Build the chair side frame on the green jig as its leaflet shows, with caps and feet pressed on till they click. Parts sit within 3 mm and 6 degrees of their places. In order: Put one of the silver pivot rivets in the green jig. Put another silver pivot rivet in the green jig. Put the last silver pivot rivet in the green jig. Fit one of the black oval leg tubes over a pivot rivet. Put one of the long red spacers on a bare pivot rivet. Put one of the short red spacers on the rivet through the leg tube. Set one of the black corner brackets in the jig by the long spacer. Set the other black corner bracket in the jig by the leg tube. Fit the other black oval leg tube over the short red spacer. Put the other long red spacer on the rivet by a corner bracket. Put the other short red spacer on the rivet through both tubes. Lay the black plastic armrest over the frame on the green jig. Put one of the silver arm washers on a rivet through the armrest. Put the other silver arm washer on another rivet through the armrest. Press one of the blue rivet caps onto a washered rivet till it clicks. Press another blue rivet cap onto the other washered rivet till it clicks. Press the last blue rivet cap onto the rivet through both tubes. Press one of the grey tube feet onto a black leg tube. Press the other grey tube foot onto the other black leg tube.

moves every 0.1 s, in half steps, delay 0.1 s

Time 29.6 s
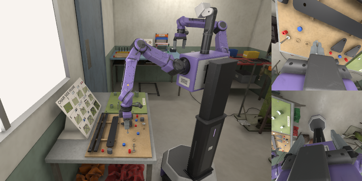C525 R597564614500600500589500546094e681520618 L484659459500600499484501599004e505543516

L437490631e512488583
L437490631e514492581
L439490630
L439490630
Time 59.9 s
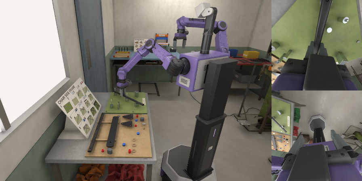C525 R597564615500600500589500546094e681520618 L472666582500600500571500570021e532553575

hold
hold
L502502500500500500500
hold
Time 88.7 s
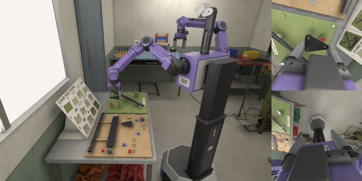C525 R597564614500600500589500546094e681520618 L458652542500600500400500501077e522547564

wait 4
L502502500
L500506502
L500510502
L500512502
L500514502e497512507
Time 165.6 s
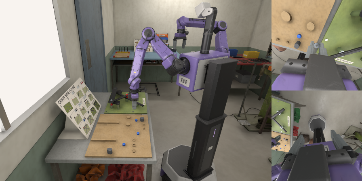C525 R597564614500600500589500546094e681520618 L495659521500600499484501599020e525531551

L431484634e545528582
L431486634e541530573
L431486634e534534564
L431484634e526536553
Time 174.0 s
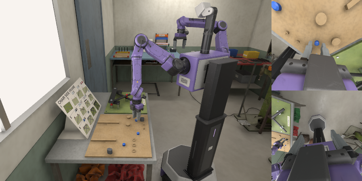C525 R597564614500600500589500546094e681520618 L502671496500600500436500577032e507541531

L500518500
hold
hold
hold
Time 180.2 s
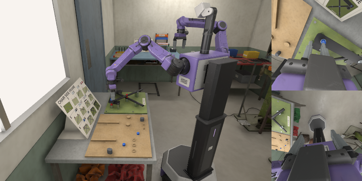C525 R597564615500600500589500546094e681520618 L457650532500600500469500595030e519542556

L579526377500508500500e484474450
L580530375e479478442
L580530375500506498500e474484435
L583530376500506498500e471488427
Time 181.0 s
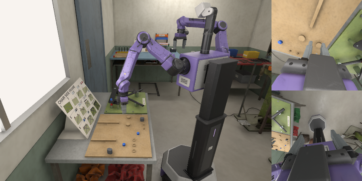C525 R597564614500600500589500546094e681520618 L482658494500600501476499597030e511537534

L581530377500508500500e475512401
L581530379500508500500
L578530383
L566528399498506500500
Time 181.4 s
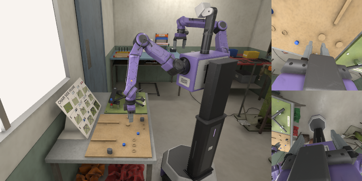C525 R597564614500600500589500546094e681520618 L495663474500600501480499598030e507539518

L554526417
L540520441498504498500
L526516460
L515512478
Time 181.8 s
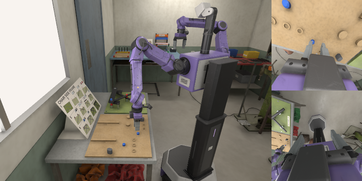C525 R597564614500600500589500546094e681520618 L503667461500600501483499599030e506543508

L508508489
L503506495
hold
hold
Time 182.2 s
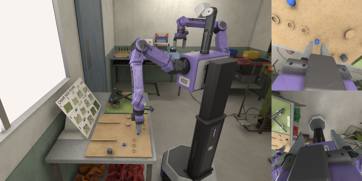C525 R597564614500600500589500546094e681520618 L505668459500600500483500599030e505544507

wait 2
L500510500500502502500
L500520502
L500530502
L500530502
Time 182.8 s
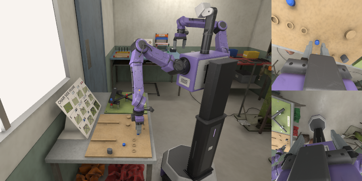C525 R597564615500600500589500546094e681520618 L505670459500600500484500599030e505545505

L500526500
L500518500
hold
hold
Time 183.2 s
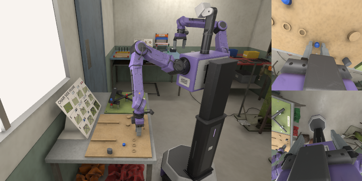C525 R597564614500600500589500546094e681520618 L505674459500600500484500599030e504547503

hold
L500500500500500500470
hold
hold
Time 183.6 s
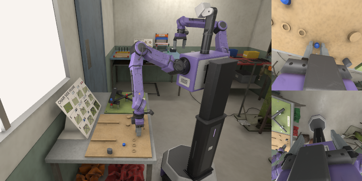C525 R597564614500600500589500546094e681520618 L505674459500600500484500599017e504547503

hold
L500498502
L499486504
L496474515
L484464545
L471462579
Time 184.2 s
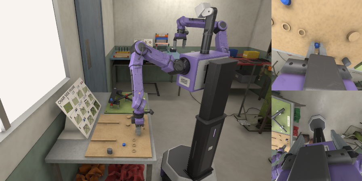C525 R597564614500600500589500546094e681520618 L504672460499600500484500599017e505545505

L460466611e517454584
L453470630
L450476641
L449478643
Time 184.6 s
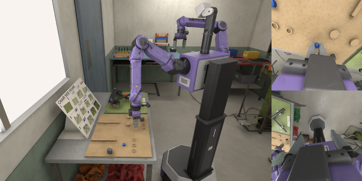C525 R597564614500600500589500546094e681520618 L498667477499600500484500599017e508538519

L449480643
L449478643e533488612
L449478643e537496616
L449478643
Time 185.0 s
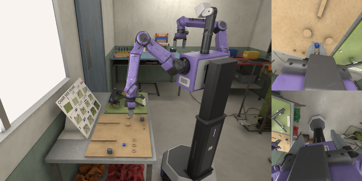C525 R597564614500600500589500546094e681520618 L490663499500600500484500599017e513535537

L449480645
L449480643
L449480643e550516592
L449478643
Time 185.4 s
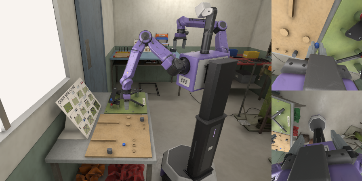C525 R597564615500600500589500546094e681520618 L481660522500600500484500599017e520536553

L449478645
L449478645
L449480643e533530558
L449480643e528534552
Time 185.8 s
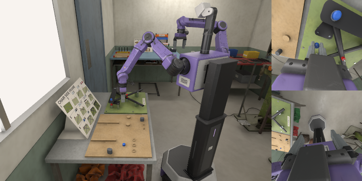C525 R597564615500600500589500546094e681520618 L473657545500600500484500599017e527540564

L449480643e521538545
L449478643e512542539
L449478643
L448478641
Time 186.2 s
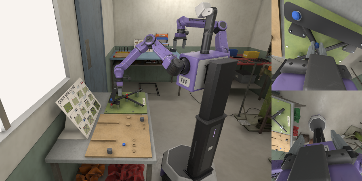C525 R597564615500600500589500546094e681520618 L465653567500600500484500599017e530546571

L448480639
L449482635
L455486618
L464492598
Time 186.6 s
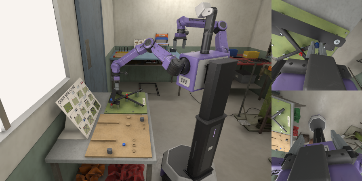C525 R597564615500600500589500546094e681520618 L457650589500600500484500599017e527555573

L474496573
L481500549
L488502530
L494504515500500500500
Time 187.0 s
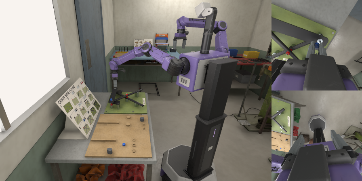C525 R597564615500600500589500546094e681520618 L452650601500600500484500599017e524561573

L497504507
Le501510504
hold
hold
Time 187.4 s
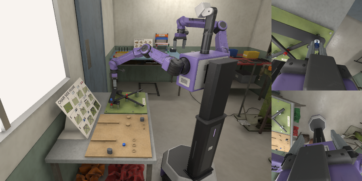C525 R597564614500600500589500546094e681520618 L452650602500600500484500599017e524562573

hold
hold
hold
L502506500
L502514502
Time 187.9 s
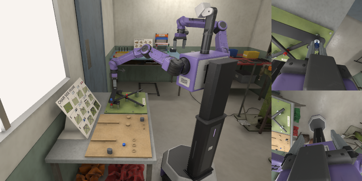C525 R597564614500600500589500546094e681520618 L452650602500600500484500599017e524563573

L502520502
L500522502
L500520500
L500520498
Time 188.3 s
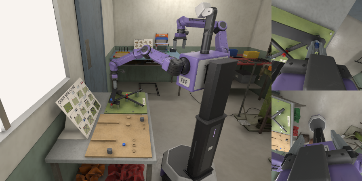C525 R597564615500600500589500546094e681520618 L452654602500600500484500599017e523565574

L500520498
L500520500
L500520500
L502524500
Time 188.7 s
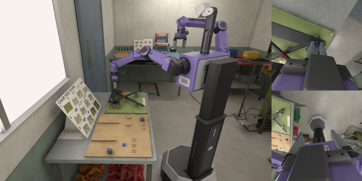C525 R598564614500600500589500546094e681520618 L452656602499600500484500599017e523566573

L500524500
hold
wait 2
L500510500
L500500500500500498513
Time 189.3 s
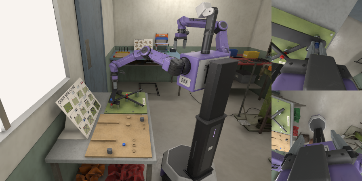C525 R598564614500600500589500546094e681520618 L452656602499600500484500599017e523566573

L500498500
hold
hold
L504492499
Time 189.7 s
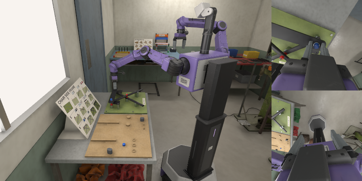C525 R597564615500600500589500546094e681520618 L452656602500600500484500599030e523565573

L502482498
L501472492
L505462463
L514458429500500500503e524434496
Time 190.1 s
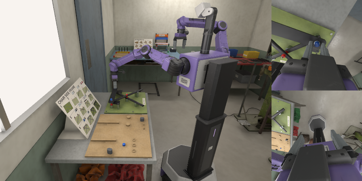C525 R597564615500600500589500546094e681520618 L452653601499600500484500599030e524562573

L520468392e525428492
L525484369e522432487
L527502356e511442480
L528512350e502450475
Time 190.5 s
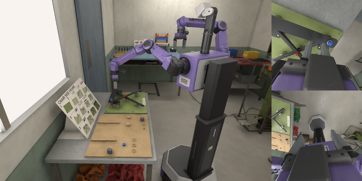C525 R598564614500600500589500546094e681520618 L455649583499600500484499599033e527551572

L528516350e494456471
L528516350e487462466
L528516352e480468461
L528518352e473472455
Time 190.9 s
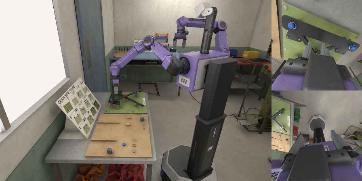C525 R597564615500600500589500546094e681520618 L460651559499600500484499599033e526544566

L528518352e468476450
L528518352e465478444
L528518352e463482439
L528518350e460486435
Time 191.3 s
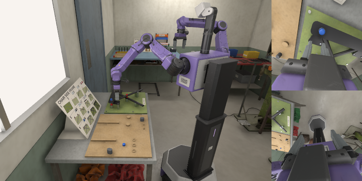C525 R597564615500600500589500546094e681520618 L464654536499600500484500599033e521540558

L528516352e457490430
L530518352e457496426
L528518352e458500419
L528518352e459504415
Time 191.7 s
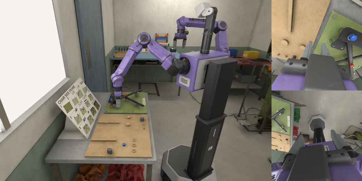C525 R597564614500600500589500546094e681520618 L468657513500600500484500599033e514539546

L528516352e461508413
L528516352e462512411
L528518352e464518410
L528518352e468524408
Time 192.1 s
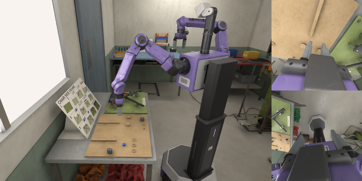C525 R597564614500600500589500546094e681520618 L473660490500600500484500599033e508541532

L528518352e472528407
L530518352e476532409
L528516352e478538408
L528516352e482544410
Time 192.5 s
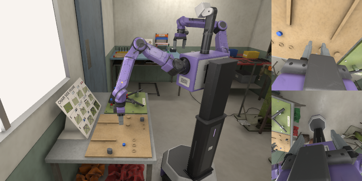C525 R597564614500600500589500546094e681520618 L477662466500600500484500599033e503545517

L527518356e486550409
L526518363e490554417
L525518381
L520516402
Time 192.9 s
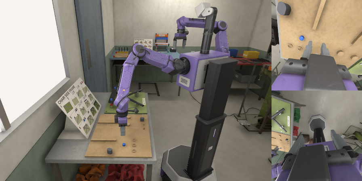C525 R597564614500600500589500546094e681520618 L481665444500600501484499599033e501554503

L514516429
L509514452
L506510471
L504506485
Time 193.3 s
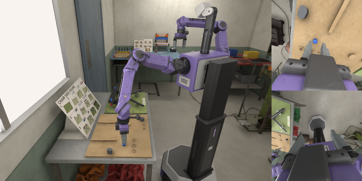C525 R597564614500600500589500546094e681520618 L483668435500600500484500599033e501559497

L501504494
hold
hold
hold
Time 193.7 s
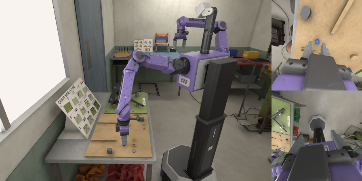C525 R597564614500600500589500546094e681520618 L483668434500600500484500599033e501560496

hold
L500510502
L498520502
L498530502
L498532502
L500526500
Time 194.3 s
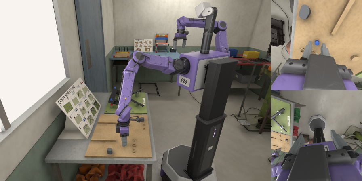C525 R597564614500600500589500546094e681520618 L483671434500600500484500599033e501562495

L502518500
hold
hold
hold
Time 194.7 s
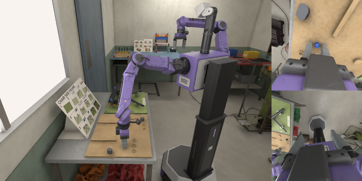C525 R597564614500600500589500546094e681520618 L483674434500600500484500599033e501563494

L500500500500500500467
hold
hold
hold
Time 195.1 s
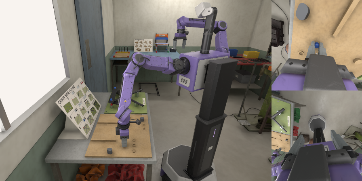C525 R597564614500600500589500546094e681520618 L483674434500600500484500599016e501563494

L500498502
L501486504
L500474514
L499464545
L498462581
L499464615
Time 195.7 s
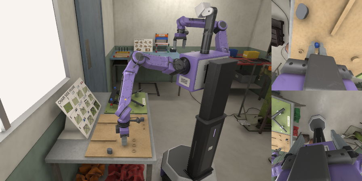C525 R597564614500600500589500546094e681520618 L483671438499600500484500599016e501558499

L500468635
L500472648
L500476652502500498500
L500478652
